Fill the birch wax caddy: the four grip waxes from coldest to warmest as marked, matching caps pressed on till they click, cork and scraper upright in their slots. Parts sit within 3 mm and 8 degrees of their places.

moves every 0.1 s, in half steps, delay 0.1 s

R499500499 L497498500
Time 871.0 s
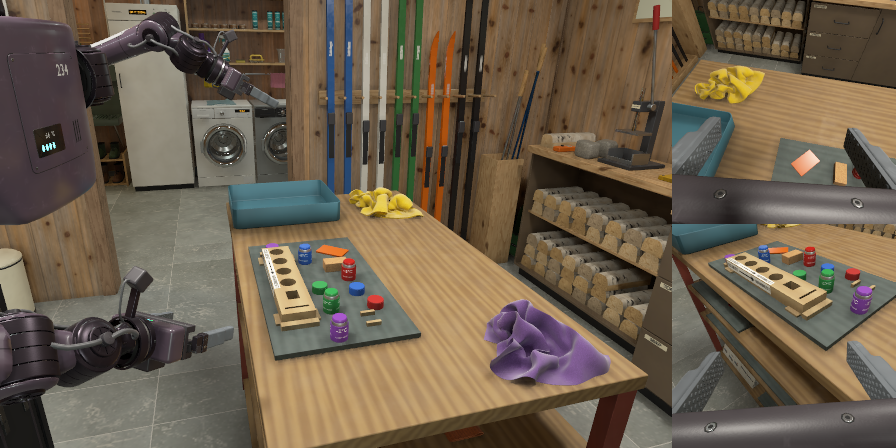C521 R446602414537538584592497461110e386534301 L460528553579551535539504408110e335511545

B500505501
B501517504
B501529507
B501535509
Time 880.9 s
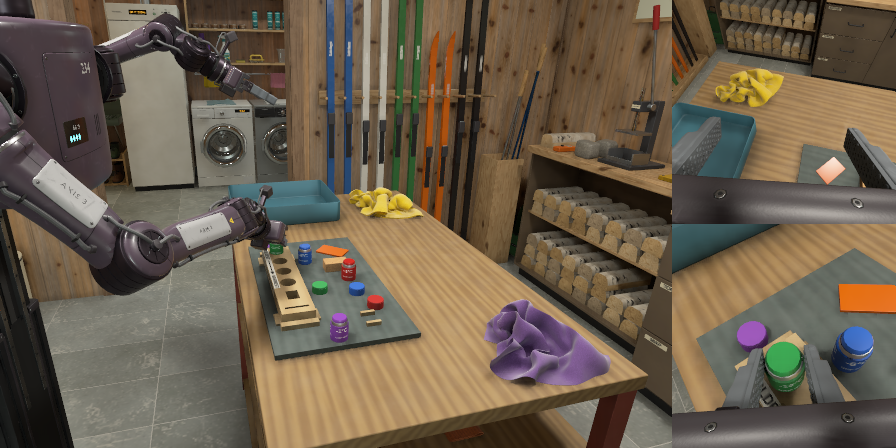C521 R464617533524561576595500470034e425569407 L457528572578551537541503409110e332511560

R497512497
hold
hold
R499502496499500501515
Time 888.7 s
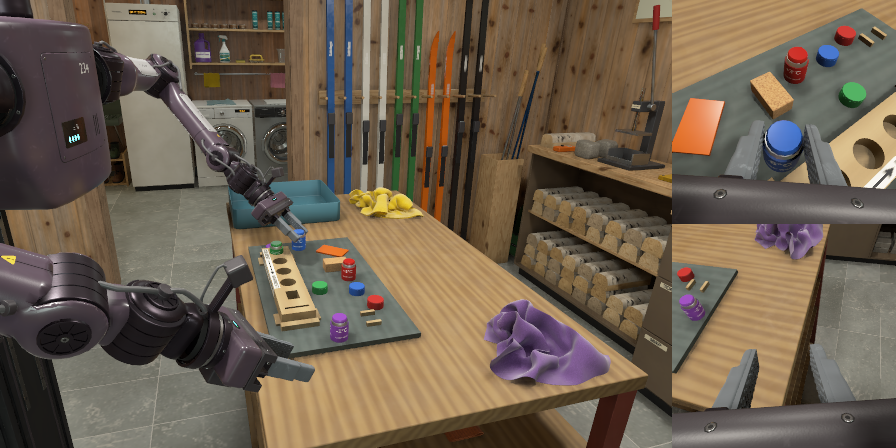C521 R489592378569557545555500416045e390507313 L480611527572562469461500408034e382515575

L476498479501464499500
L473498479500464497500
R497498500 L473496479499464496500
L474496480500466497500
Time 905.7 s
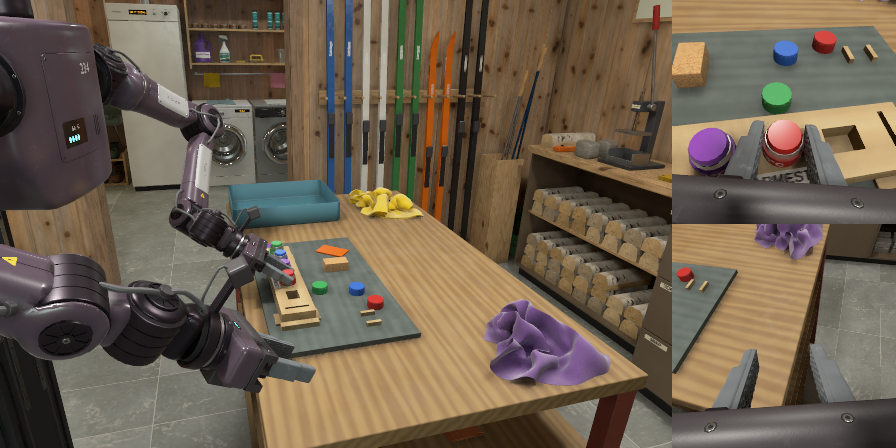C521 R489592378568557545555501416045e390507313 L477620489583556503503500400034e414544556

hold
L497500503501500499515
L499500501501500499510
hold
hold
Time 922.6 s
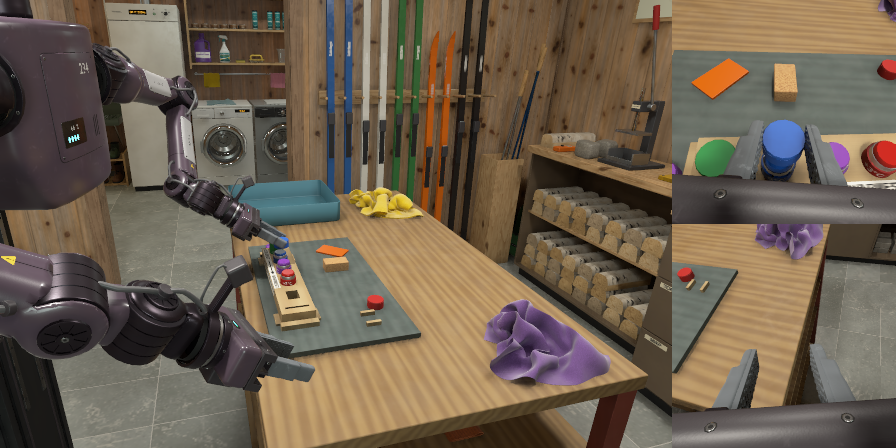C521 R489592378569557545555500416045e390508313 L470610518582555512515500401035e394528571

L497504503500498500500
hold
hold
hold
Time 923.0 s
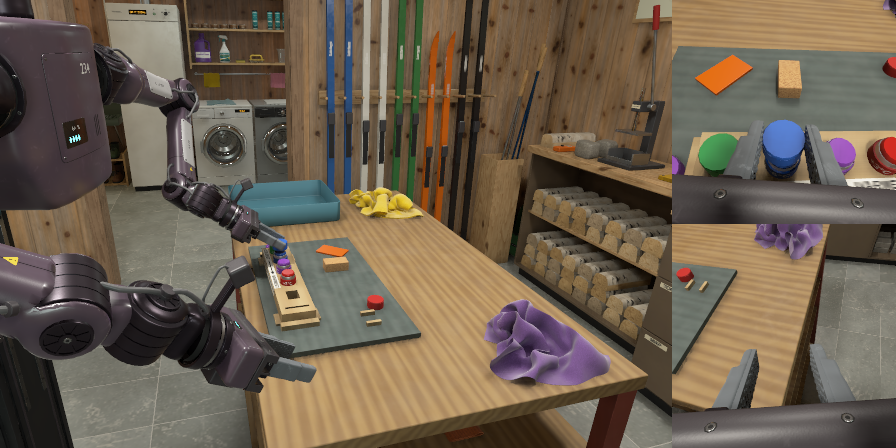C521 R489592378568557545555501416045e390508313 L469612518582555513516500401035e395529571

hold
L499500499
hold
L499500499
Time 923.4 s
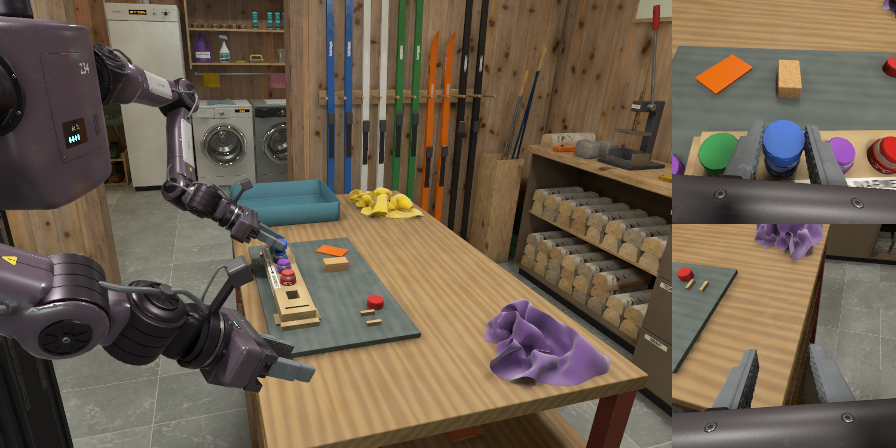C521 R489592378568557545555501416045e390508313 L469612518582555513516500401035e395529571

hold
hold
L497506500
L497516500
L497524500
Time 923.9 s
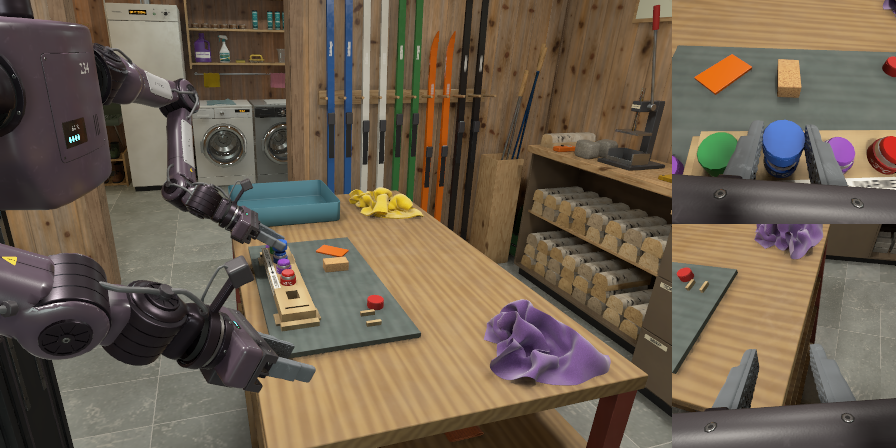C521 R489592378568557545555500416045e390508313 L469613518582555513516500401035e396530570

L496526501
L497526500
L499522501
L496522501
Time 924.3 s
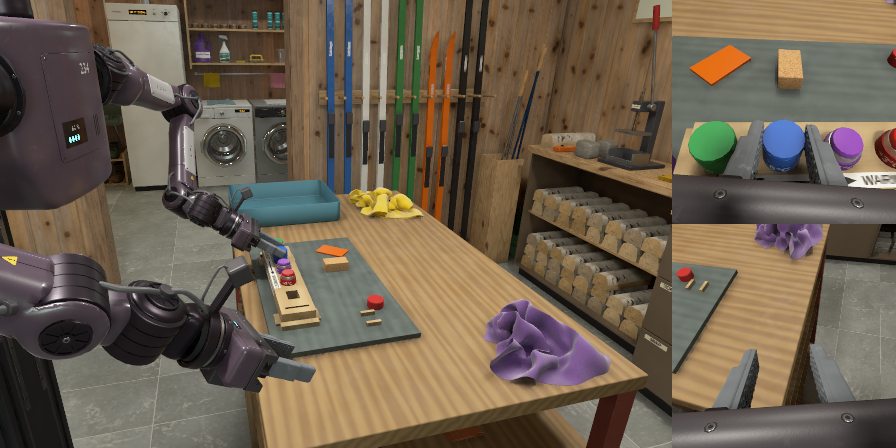C521 R489592378569557545555500416045e390508313 L469617518583554513516500401035e398533568

hold
L496512501
L496504501
L496494501
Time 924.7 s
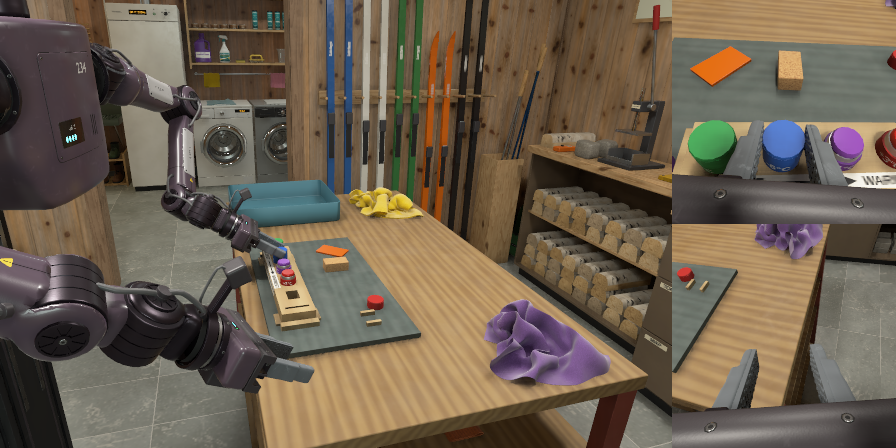C521 R489592377569557545555501416045e390508313 L469617518583554514516500401035e398533568

L496486501
L497484500
hold
hold
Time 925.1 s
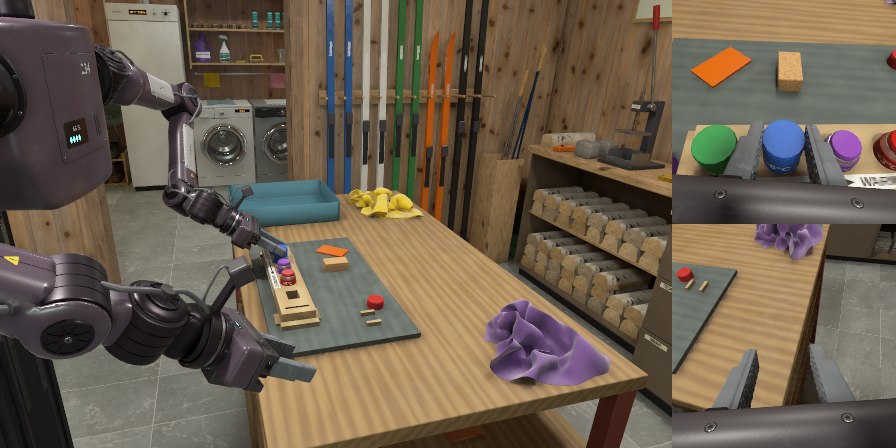C521 R489592378568557545555501416045e390508313 L469615518582555513516500401035e396532569

hold
L499504501
L499508501
L497510500
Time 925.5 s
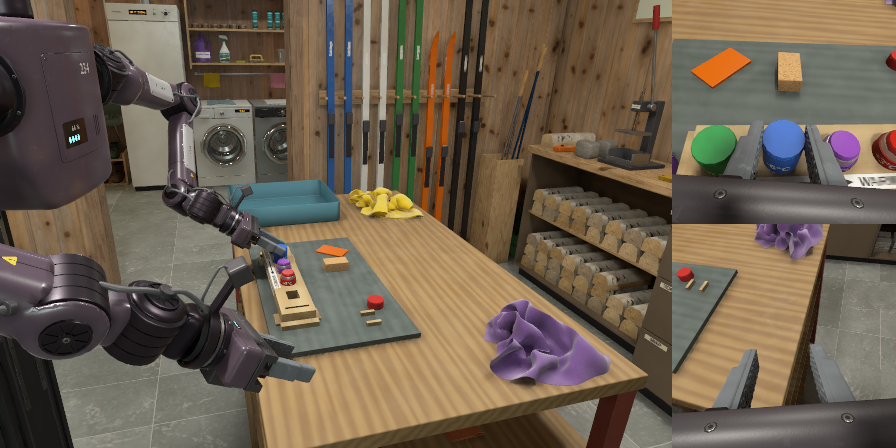C521 R489592378568557545555501416045e390508313 L469616518582555513516500401035e397532569

L496508501500500500514
L496504501500500500511
hold
hold
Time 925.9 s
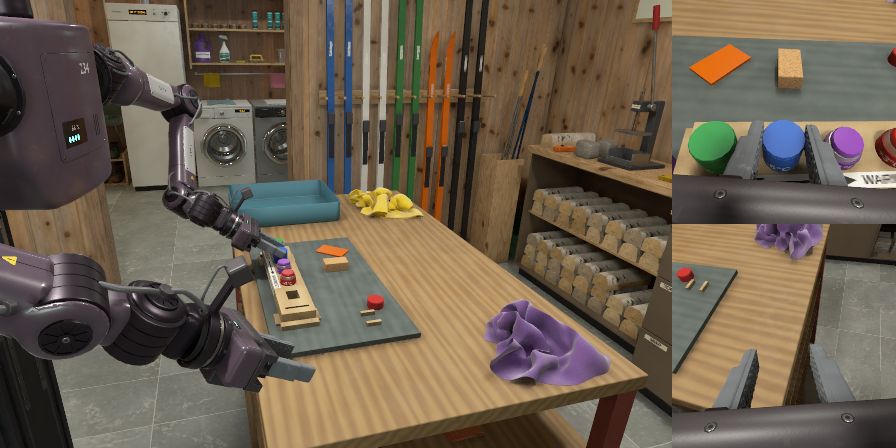C521 R489592378569557545555501416045e390508313 L469617518583555513516500401035e397533569

hold
hold
L497496500
L493486498
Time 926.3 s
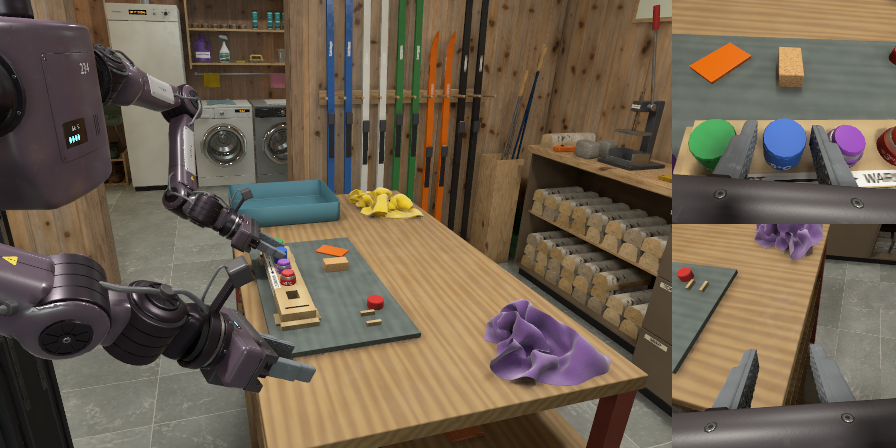C521 R489592378568557545555501416045e390508313 L469618518582555513516500401046e397533569

L489472499500502500500
L479452503501508501500
L470438508501514504505
L477454516503524506500
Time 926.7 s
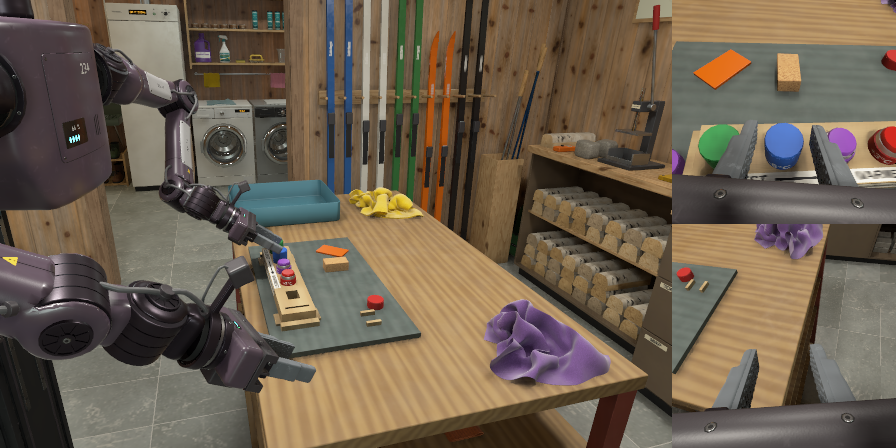C521 R489592378568557545555501416045e390508313 L467611518582556511513500401046e393528571

L487482525502536509503
L493498531504540513500
L493502534504540513505
L491504532502540511500
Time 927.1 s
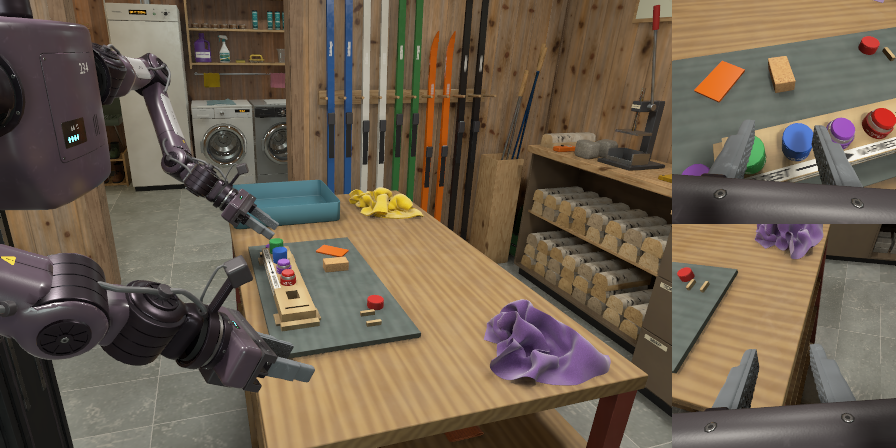C521 R489592378569557545555500416045e390508313 L463605523579561494489503401051e374513575

L491504532501540510500
L493500534501540507500
L493500534500540506503
L491500532500542506500
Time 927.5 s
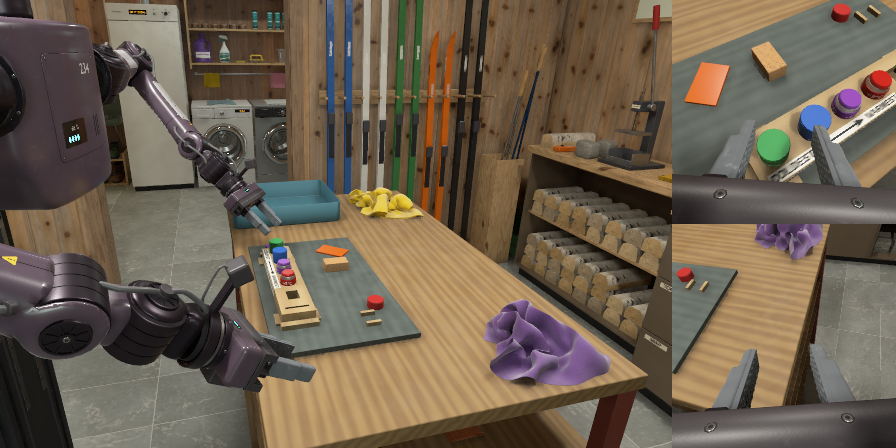C521 R489592378569557545555500416045e390508313 L462606530569567472459503409051e364507574

L491498532500542503500
L491498532499540501500
L492500529497540500500
L492500529496542498500
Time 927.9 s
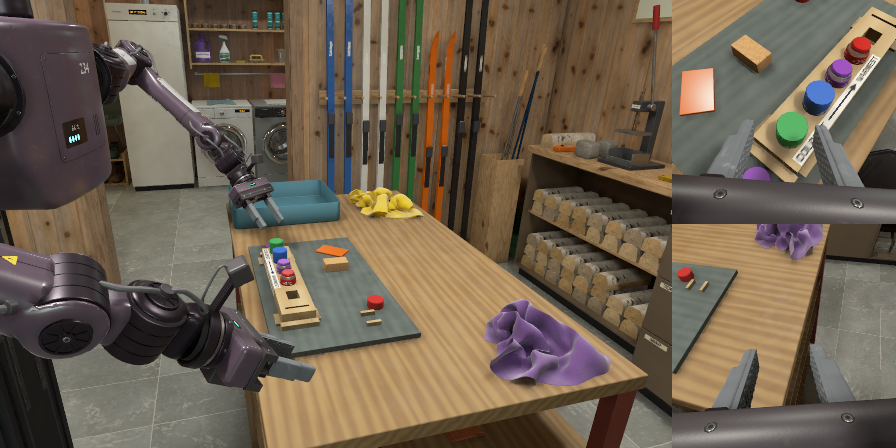C521 R489592378568557545555500416045e390508313 L460606539553568449430501429052e366507574

L491500532494542500500
L490500534493540498500
L490506531493538495500
L492530524494532497500
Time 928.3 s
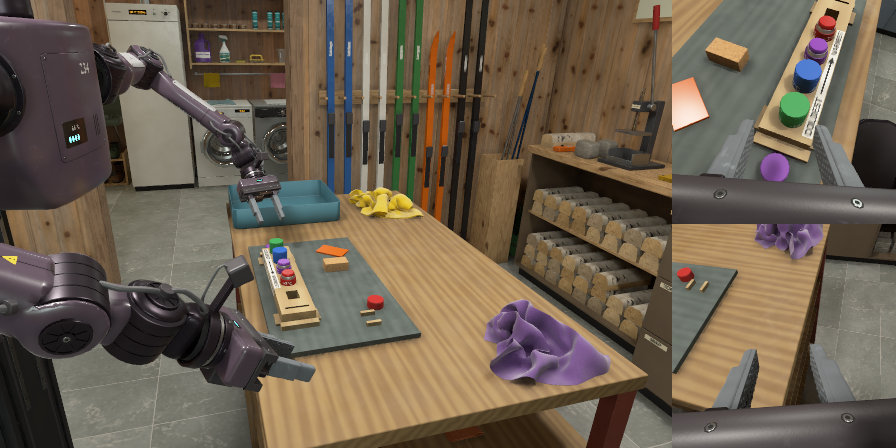C521 R489592378568557545555500416045e390508313 L459606545537565434413500451052e372510575

L494554517496524498500
L495552510499514499500
L497534503
L497516500
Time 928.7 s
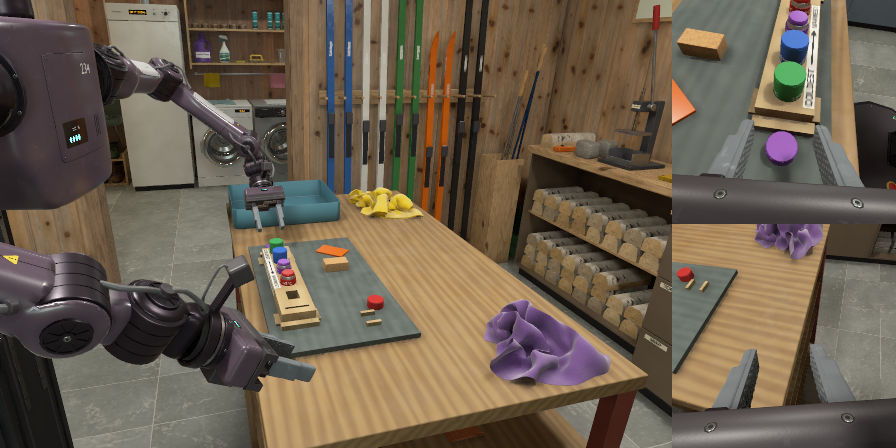C521 R489592378568557545555500416045e390508313 L458616550525562426405500468052e384518575

hold
hold
hold
hold
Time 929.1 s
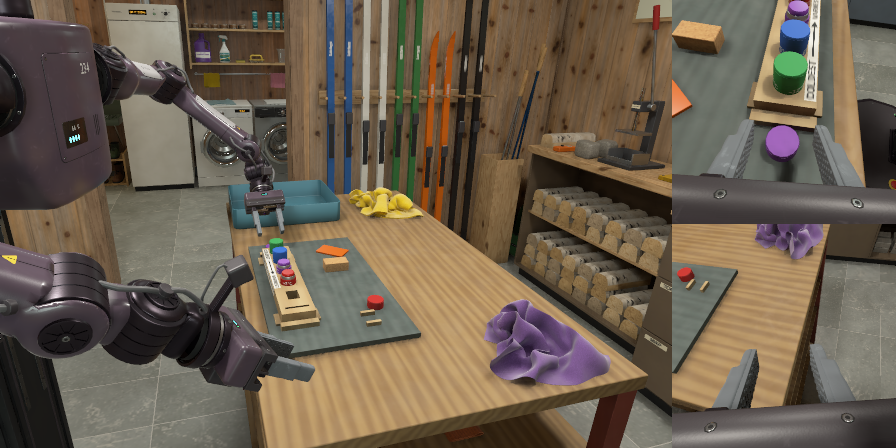C521 R489592378568557545555500416045e390508313 L458618550525562426405500468052e385519574

hold
hold
L499496499
hold
hold
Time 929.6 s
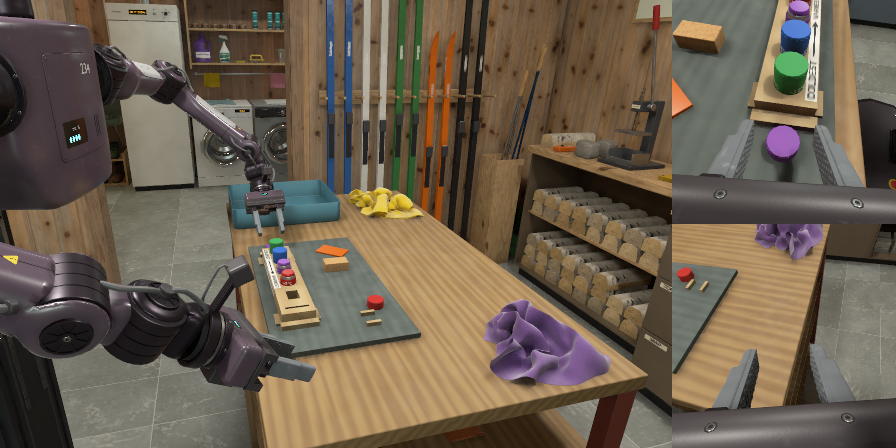C521 R489592378569557545555500416045e390508313 L458617550525562426405500468052e385518574

hold
L499510496
L499522490
L499534487
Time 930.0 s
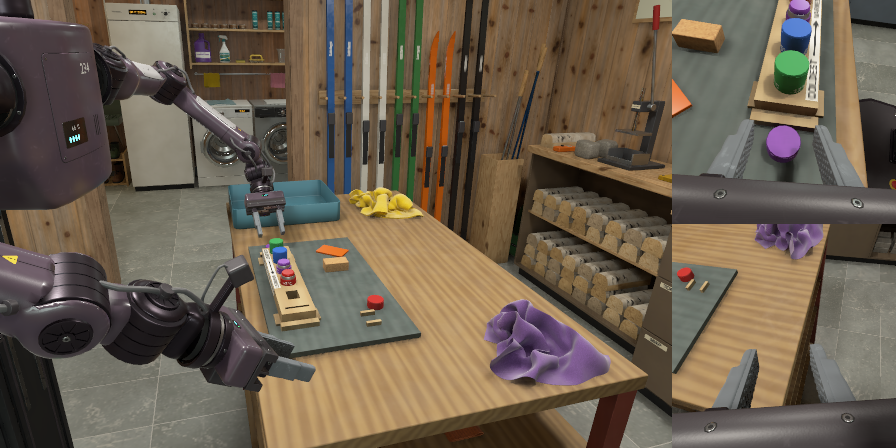C521 R489592378568557545555500416045e390508313 L458619549525562426405500468052e386519574

L501540486e529518496
L502536487
L502524490
L496514496
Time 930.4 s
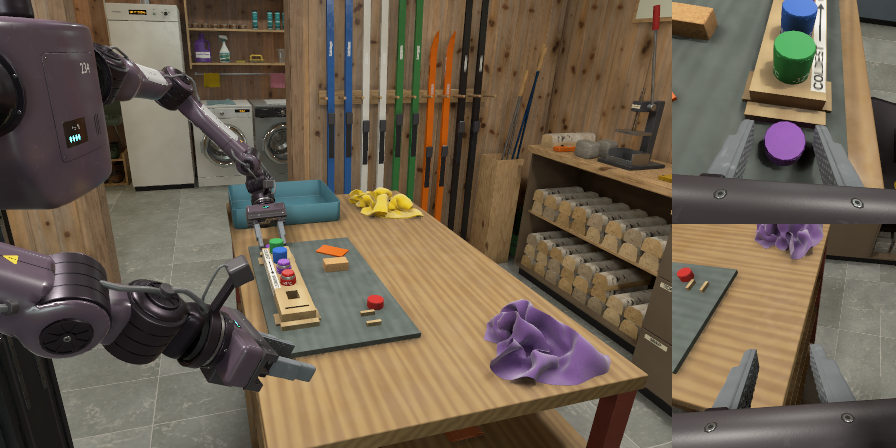C521 R489592378568557545555500416045e390508313 L459627547525562426405500468052e390522573

L497502500
hold
L499498499500500500460
L499498499500500500460
L499498499500500500460
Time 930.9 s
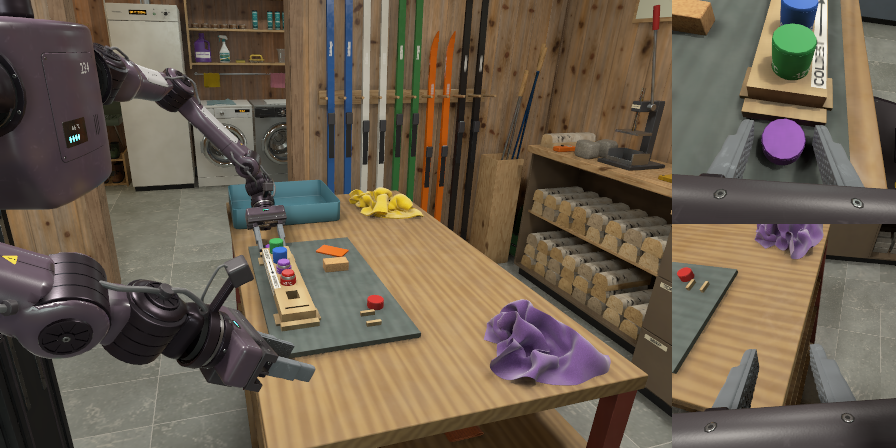C521 R489592378568557545555500416045e390508313 L459628546525562426405500468052e391523573

hold
hold
hold
L497498500500500500460
L499498499500500500464
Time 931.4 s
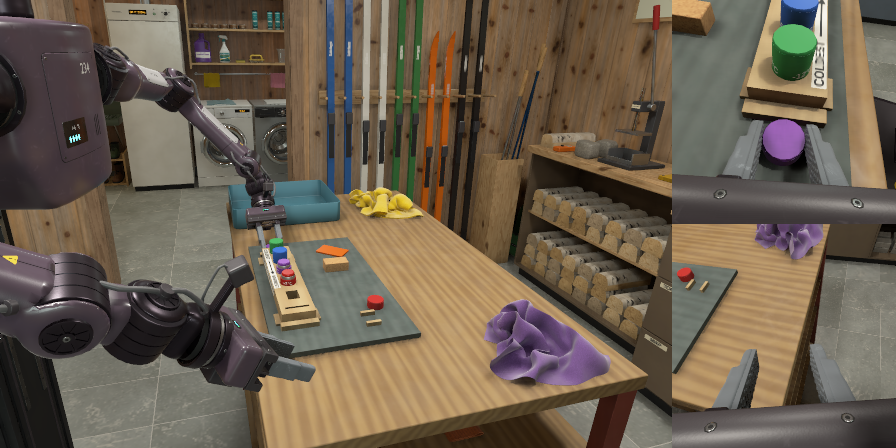C521 R489592378568557545555500416045e390508313 L459628546525562426405500468036e391523573

L499496499
L499488499
L497474500
L497450500
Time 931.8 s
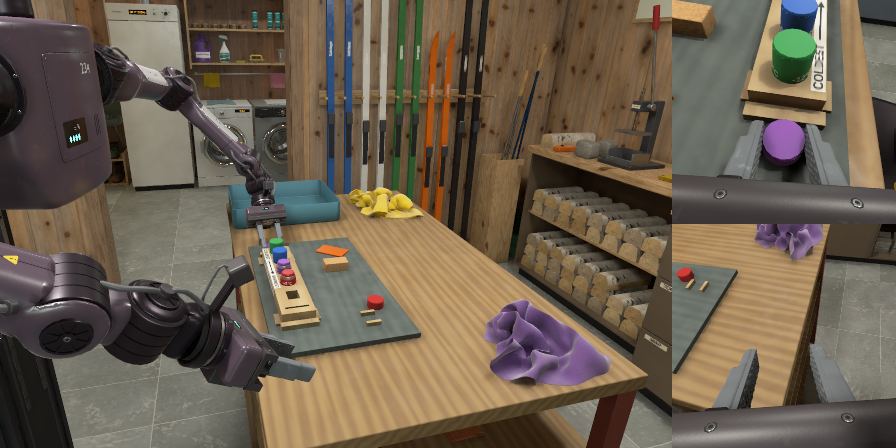C521 R489592378568557545555500416045e390508313 L459627546525562426405500468035e390523573

L499430496
L504420478500494500500
L511424455500486500500
L517452433500478500500
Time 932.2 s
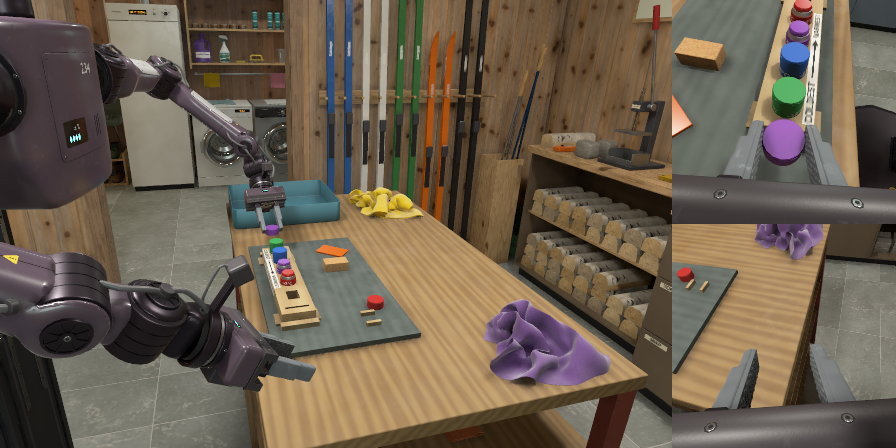C521 R489592378568557545555500416045e390508313 L460610542529563428407500463035e379514575

L525478415499470499500
L529490406499466499500
L529496406499466499500
L527498408500466500500
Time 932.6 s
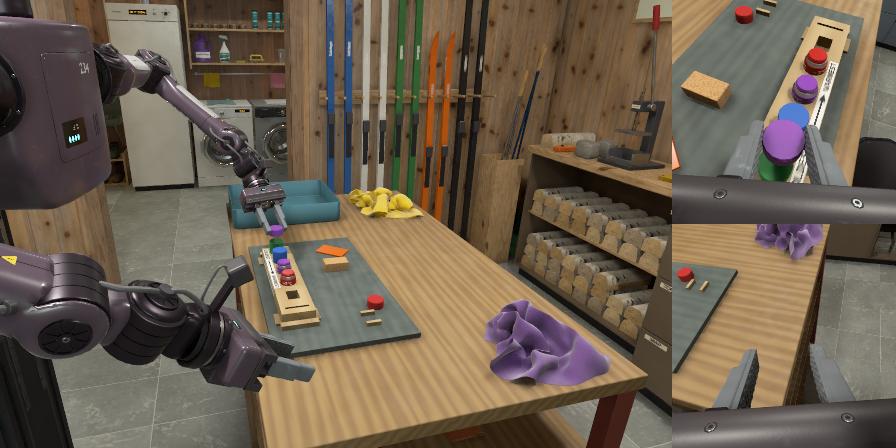C521 R489592378568557545555500416045e390508313 L465607524544562435417500444035e376512575

L526500409500466500500
L522508418499470499500
L516516434499476499500
L509520462500486500500
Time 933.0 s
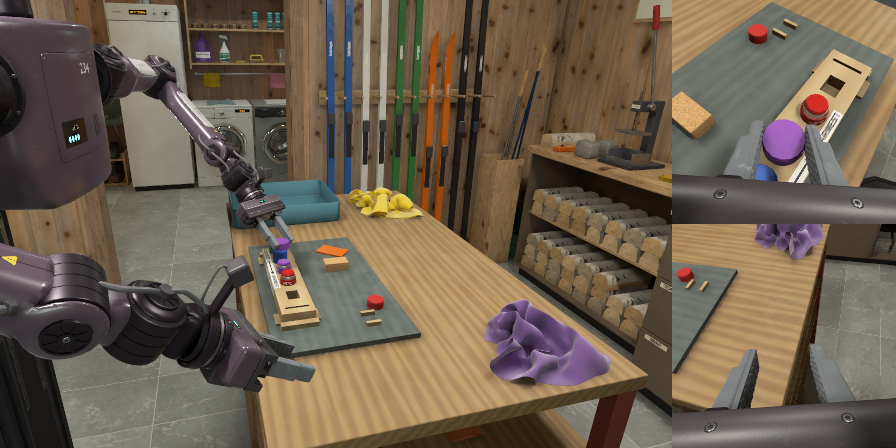C521 R489592378569557545555500416045e390508313 L471608505558562447433500426035e381516575

L503522486
L499514499
L496504501500500500500
hold
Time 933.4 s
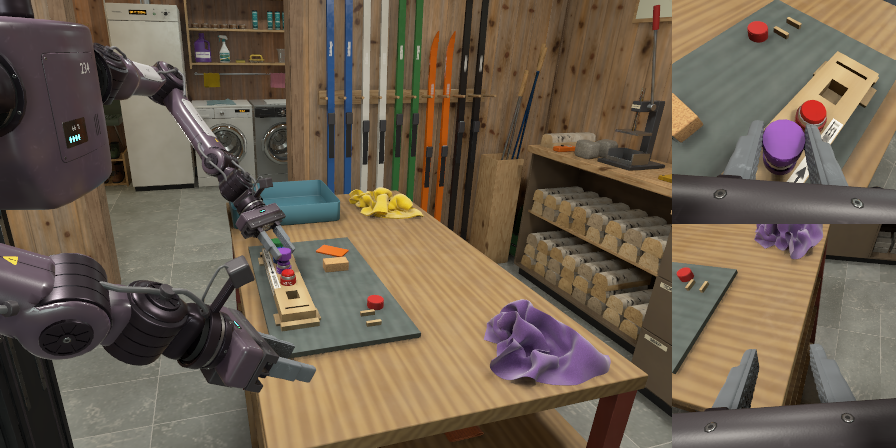C521 R489592378568557545555500416045e390508313 L472612502560562450436500423035e385519574

hold
L499508499
L500516500499500499500
L499522501
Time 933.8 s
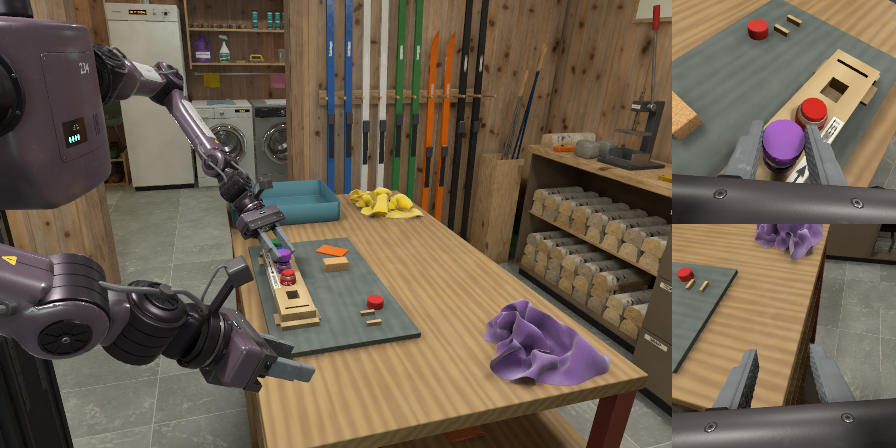C521 R489592378568557545555500416045e390508313 L472613502560562450436500423035e386520574

L497526500
L499526501e520512495
L497522500e520508495
L496518501
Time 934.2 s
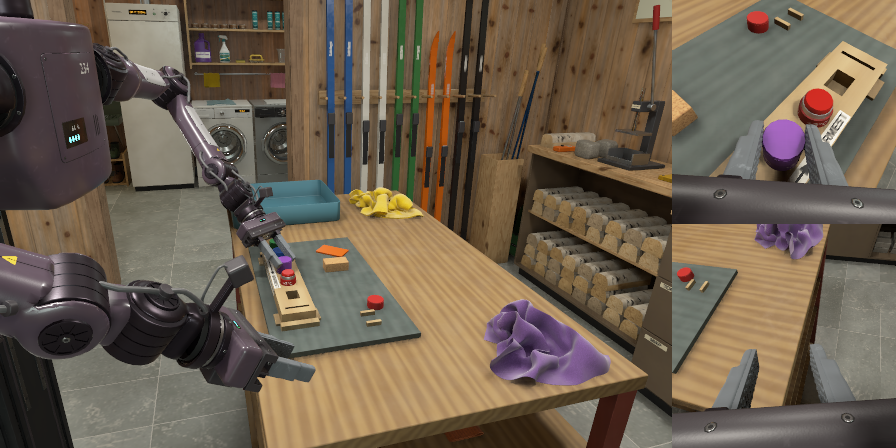C521 R489592378569557545555500416045e390508313 L473617502561560449436500423035e389522573

hold
L496510501
L496500501
L496490501503500503500
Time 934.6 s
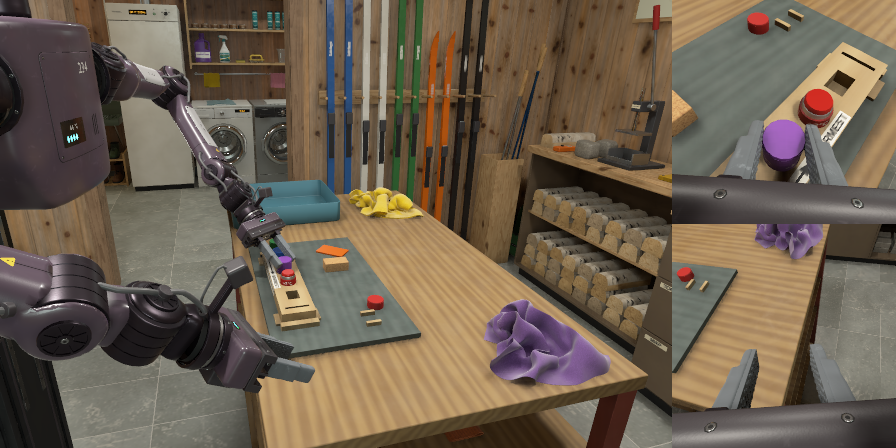C521 R489593378569557545555501416045e390508313 L473617502561561449436500423035e389522573

L496484501
L497484500
hold
L497496500
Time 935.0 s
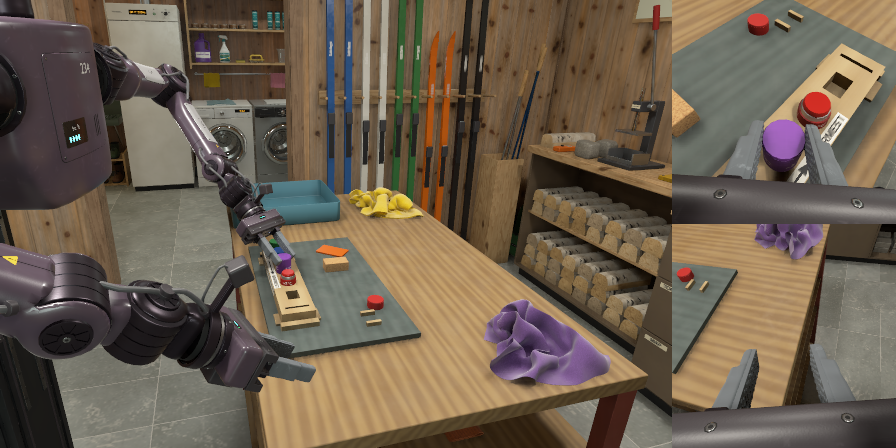C521 R489592378569557545555500416045e390507313 L472615502560562450436500423035e388521574

hold
hold
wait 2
L497498503
hold
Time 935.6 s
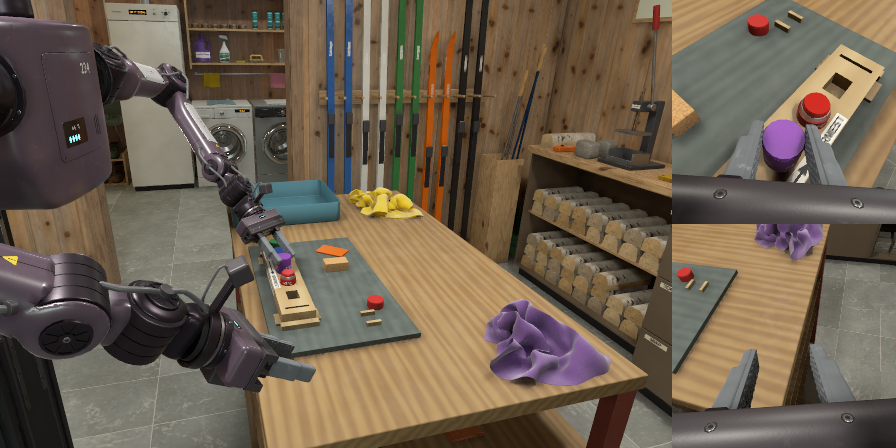C521 R489592378568557545555500416045e390508313 L472615502560562450436500423035e387521574

hold
L497504500
L497508500
L497510500
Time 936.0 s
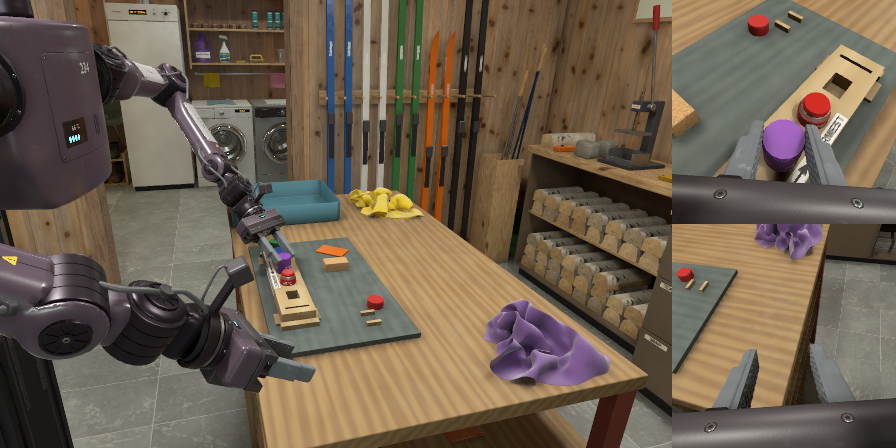C521 R489592378568557545555500416045e390508313 L472615502560562450436500423035e388521574

L497508500500500500514
L497504500500500500511
hold
hold
